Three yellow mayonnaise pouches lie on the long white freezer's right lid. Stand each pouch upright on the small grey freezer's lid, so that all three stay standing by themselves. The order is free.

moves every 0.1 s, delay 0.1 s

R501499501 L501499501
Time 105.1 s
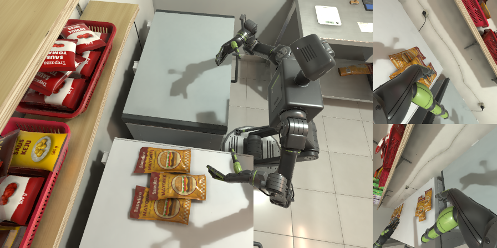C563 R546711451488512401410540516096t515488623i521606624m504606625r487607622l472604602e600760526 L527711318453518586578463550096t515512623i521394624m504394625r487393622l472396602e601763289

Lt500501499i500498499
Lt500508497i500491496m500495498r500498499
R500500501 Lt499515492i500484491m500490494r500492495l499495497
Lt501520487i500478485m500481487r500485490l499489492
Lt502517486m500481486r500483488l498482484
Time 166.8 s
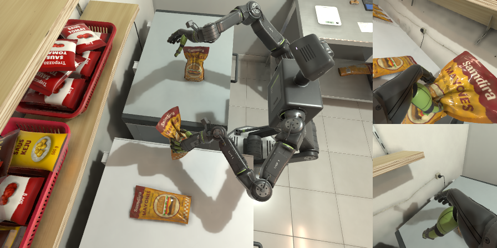C563 R475697459435572477467500594088t515496624i521598626m504599625r488599622l472597606e573676496 L477742361430544556561496579040t509493624i521442626m504435627r488410621l471395601e569736291

L492495550505508504500t507468495i499516494m500512495r500503500e475511525
L492495551505508504500t507478497i500511496m500509496r500503500
L492495551504509504500t506484498i500509497m500508497r500502500l500499500
L492495550504509504500t506488499i500507498m500507498
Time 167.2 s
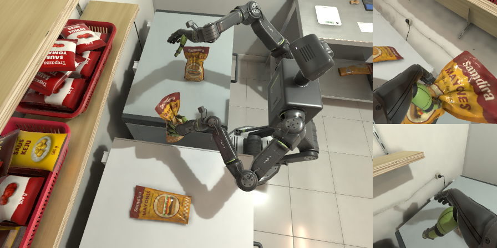C563 R475697459435572477467500594088t515496624i521598626m504599625r488599622l472597606e573676496 L473741383435536567571495571031t509486624i521444626m504437626r488414621l471394601e558741303

L492496550505509504500t506489500i500507498m500506498r500501500e481509530
L492496550505509504500t506488500i500507498l501502501e482507532
L491497550504508504500t507484499e483508534
L491497550505508504500t508477499i500511496m500509497r500502500e484507536
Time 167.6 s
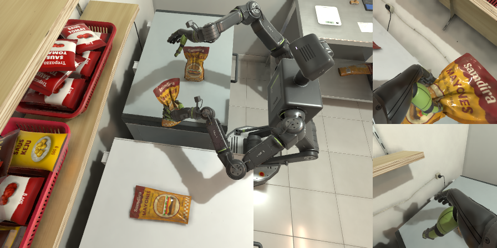C563 R475697459435572477467500594088t515496624i521598626m504599625r488599622l472597606e573676496 L469740406443528578580495560043t508496624i521441627m504435627r488415622l472394601e550746316

L491498550505509504500t508467497i499516494m500511496r500503500e487508536
L491497550505509504500t509461494i499519492m500513495r500503500e488505537
L491499549505508504500i499517493r500503500l500499500e490505538
L491498549505508504500t508471495i500514494m501510496r500503500e491504541
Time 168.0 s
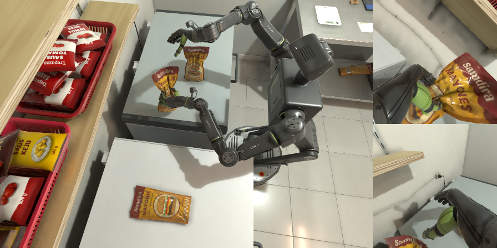C563 R475697460435572477467500594088t515496624i521598626m504599625r488599622l472597606e573676496 L464741428453519586587497549032t509487624i521445626m504437626r488417622l472395601e544749332

L492500546504508503500t507480497i500510496m501507497e493502540
L493499541504507503500t506486499i500508498m500506498e496501537
L494499533504506503500t506488499i499506498m500505498e497500532
L495499526503505502500t506488500i499506498
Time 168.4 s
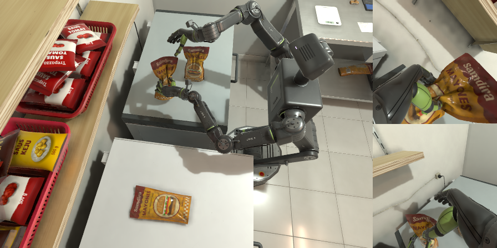C563 R475697460435572477467500594088t515496624i521598626m504599625r488599622l472597606e573676496 L460741448462512592592499538035t509490624i522443626m504437626r488419622l472394601e541751349

L496499518502503501500t507487500i499507498m500505498
L498498511502502501500t507483500i500508498m500506498
L500498505t508476498i500512496m500508497l500501500
L501497501t508467496i499517494m500511496r500503500l500501501
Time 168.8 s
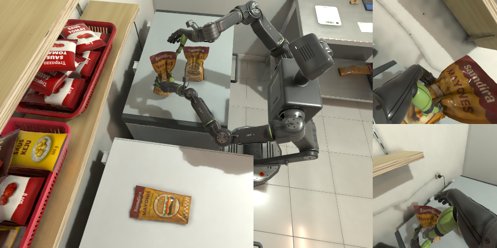C563 R475697460435572477467500594088t515496624i521598626m504599625r488599622l472597606e573676496 L458743456466509594594500534043t508496624i521440627m504436627r488419622l472394601e541751358

Lt508463495i499518493m500512496
Lt508466495l500499499
Lt507474497i500512495m501508497r500502500l500501500
Lt507482498i500509497m501506498l500499500
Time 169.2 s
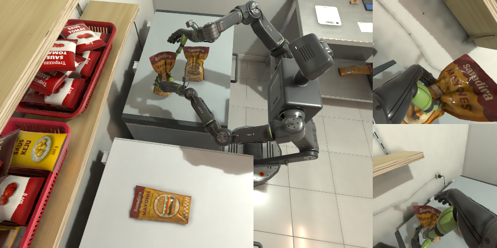C563 R475697460435572477467500594088t515496624i521598626m504599625r488599622l472597606e573676496 L458743456466509594594500534030t509487624i520445626m503439626r488421622l472395602e541751359

Lt507486499i500507498m501505498l500498499
Lt507488499i500506498m500504498
Lt507488500i500506498m500504499r500501500
R503498498 L502496497
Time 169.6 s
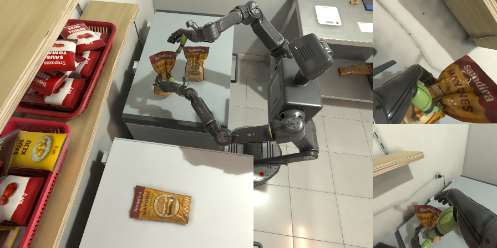C563 R475697460435572477467500594088t515496624i521598626m504599625r488599622l472597606e573676496 L458743456466509594594500534039t509494624i520442627m504437626r488421622l472393601e541751359

R503498497 Lt507480500i500510497m500506498
L502496498t507473499i500513496m500509497r500502500
Lt508464496i500517494m500511496r500503499l500501501
Lt508464495i499517493
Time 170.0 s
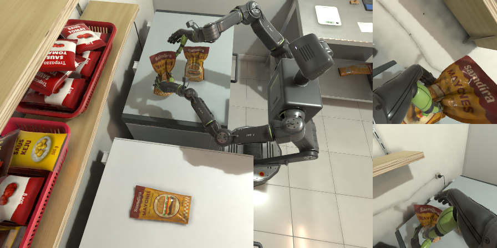C563 R476697459435572477467500594088t515496624i521598626m504599625r488599622l472597606e573676496 L458742456466509594594500534040t509494624i521442627m504437626r488420622l472393601e541751358

Lr500503500
Lt507474496i499512495m501507497l500502501
Lt507480498i501508497m501506498r500501500
Lt506483499i501507498m500505498r500502500
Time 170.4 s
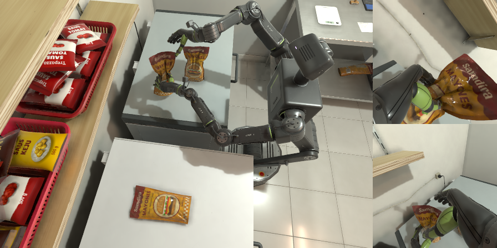C563 R476697459435572477467500594088t515496624i521598626m504599625r488599622l472597606e573676496 L458742456466509594594500534031t509488624i519445625m504439626r488422622l472395602e541751358

Lt506487499i501506498m500504498r499501500l500498499
Lt507487499i500506498m500504498r499501500
hold
Lt507479499i500510497m500507498l500501501
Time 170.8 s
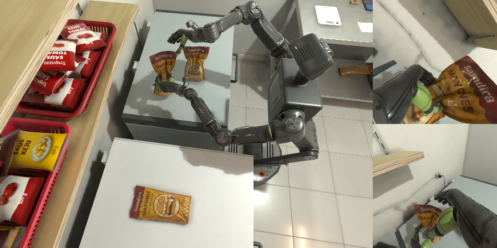C563 R476697459435572477467500594088t515496624i521598626m504599625r488599622l472597606e573676496 L458742456466509594594500534041t508495624i520442627m504437626r487421622l472394601e541751358

Lt507471498i500513495m500509497r500502500l500502501
Lt508466496i500516494m500510496r500503500
hold
Lt508471497i499513496m501508497l500498499
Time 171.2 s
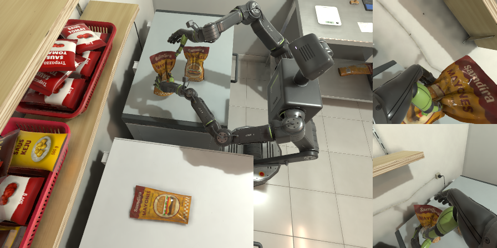C563 R476697459435572477467500594088t515496624i521598626m504599625r488599622l472597606e573676496 L458742456466509594594500534035t508491624i521444626m504438626r487422622l472396602e541751358

Lt507478498i499510497m501507498
Lt507479498
Lt507483499i500508497m500506498l500501501
Lt507486499i501507497m500505498
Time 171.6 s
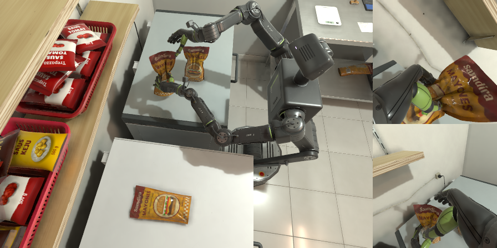C563 R476697459435572477467500594088t515496624i521598626m504599625r488599622l472597606e573676496 L458742456466509594594500534035t509490624i520444626m504438626r487422622l472394601e541751358

Lt507487500i501506498r500501500
hold
Lt507478499i499510497m500507498r500502499
Lt507470497i499514495m500509497r500503499
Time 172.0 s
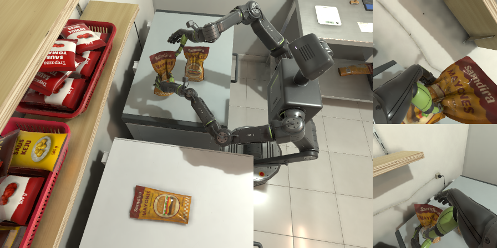C563 R476697459435572477467500594088t515496624i521598626m504599625r488599622l472597606e573676496 L458742456466509594594500534043t508496624i521441627m504437626r487421622l471395602e541751358

Lt508461495i499518493m500511496r500504499l501501501
Lt508464495r500503500
Lt508470496i499513495m500508497
Lt507480498i499509497m500506498l500501501
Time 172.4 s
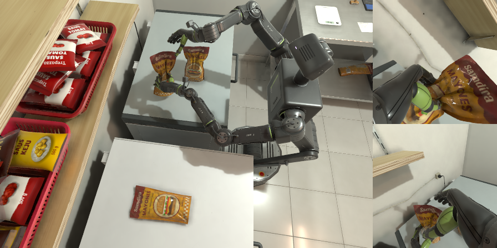C563 R476697459435572477467500594088t515496624i521598626m504599625r488599622l472597606e573676496 L458742456466509594594500534030t508487624i521446625m504439626r488423621l472397603e541751358

Lt507485499i500506498m500505498r500501500l500501501
Lt507488499i501505498m500504498
Lt507488499i501505498
Lt507485500r500501500l500501500
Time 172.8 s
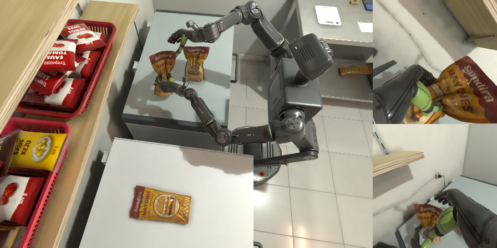C563 R476697459435572477467500594088t515496624i521598626m504599625r488599622l472597606e573676496 L458742456466509594594500534039t509494624i521442626m504437626r488422622l472399604e541751358

Lt507479499i499509497l500501501
Lt507472498i499513496m501508497r500502500l500502501
Lt508464496i499516494m501510496r500503499l500502501
Ll499500500
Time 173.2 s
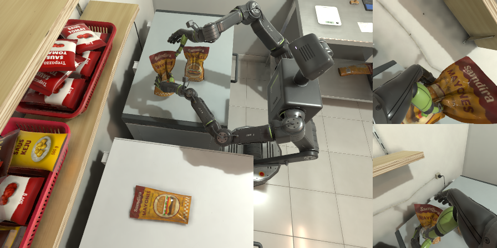C563 R476697459435572477467500594088t515496624i521598626m504599625r488599622l472597606e573676496 L458742456466509594594500534039t509494624i520443626m504437626r488422622l473402605e541751358

Lt507470496i500513495m500509497
Lt507478498i500510497m500507498l500501500
Lt506483499i500507498m500505499r500501500l500501501
Lt506486499i500506498l500501501
